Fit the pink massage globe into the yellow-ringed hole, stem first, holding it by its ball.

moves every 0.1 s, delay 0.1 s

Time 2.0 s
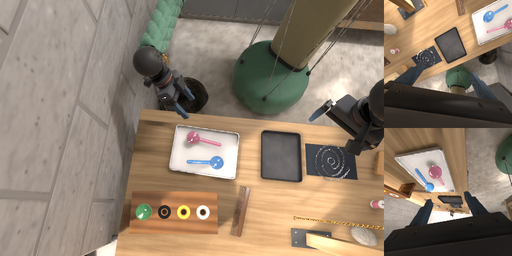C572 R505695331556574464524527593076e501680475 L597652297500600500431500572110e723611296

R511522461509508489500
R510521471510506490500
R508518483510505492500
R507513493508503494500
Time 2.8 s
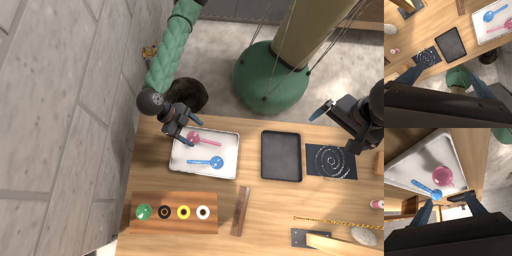C572 R511708314568568471539500592076e511678451 L597652297500600500431500572110e723611296

hold
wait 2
R500497502
R500496503
hold
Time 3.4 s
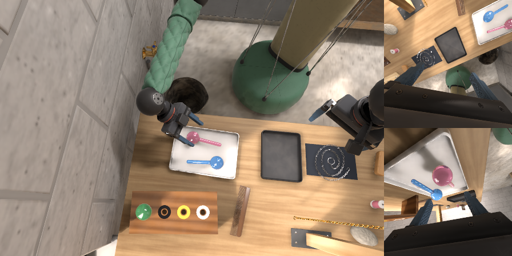C572 R511708314567568471539500592076e511678451 L597652297500600500431500572110e723611296

hold
R500499502
hold
R499501502500500500489
R496506501
R495513501
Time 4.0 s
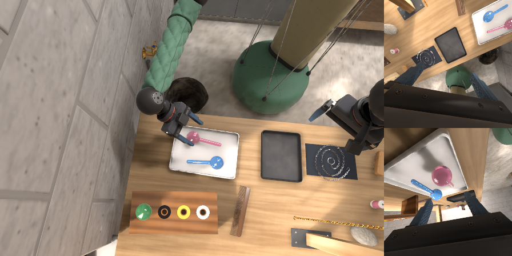C572 R510708314567568471539500592071e511678452 L597652297500600500431500572110e723611296

R495519502
R497523502
R498522501
R500518501
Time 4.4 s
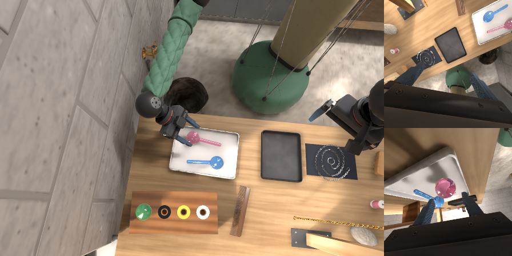C572 R508717314567568471539500592065e513679451 L597652297500600500431500572110e723611296

R500512502
R500507502e500495491
hold
hold
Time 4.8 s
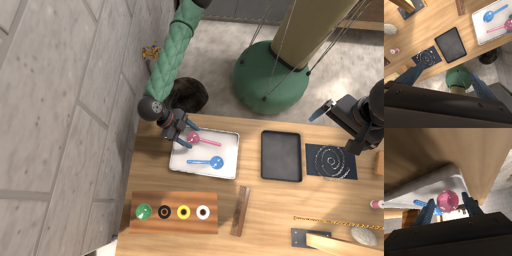C572 R508724314568568471539500592065e514680450 L597652297500600500431500572110e723611296

R501499501500500500460
R501499501500500500460
R500498501500500500460
R500498502500500500490
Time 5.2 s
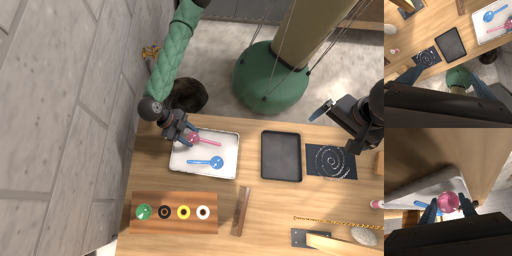C572 R508724314567568471539500592049e514680450 L597652297500600500431500572110e723611296

R500498502500500500490
R500498502500500500490
R500498501
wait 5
R500486499500500501500
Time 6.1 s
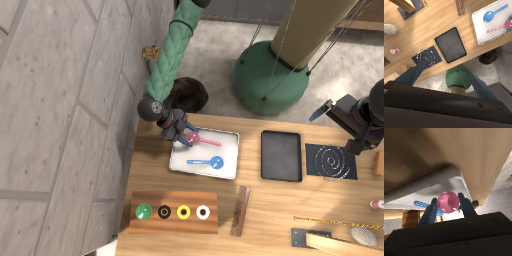C572 R508724314567568471539500592049e513679450 L597652297500600500431500572110e723611296

R499473495499498503500
R498466490498496508500
R498463486497494513500
R496461483497492515500
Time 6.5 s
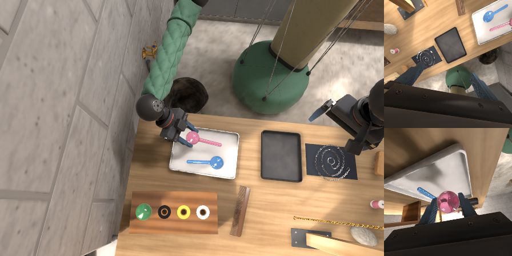C572 R507713311562573473535505593049e511676448 L597652297500600500431500572110e723611296

R496463481497491515500
R496465480496492516500
R496465479496492517500
R496468479496492516500
